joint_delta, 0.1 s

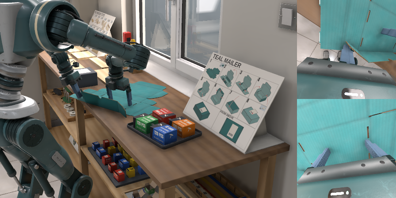R joints 60 33 -89 92 55 -72 66, 461 -131 16, 15 0 -99, -1 -100 0, 110. L joints 82 32 -126 109 47 -38 99, 391 73 22, 22 -31 -92, -7 -95 30, 0. Torso joints 397. Base. Camera -821 -1225 669, 76 55 -36, 58 -81 -1

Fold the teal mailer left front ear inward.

R487492489480496514489501 L507467513412678557353501
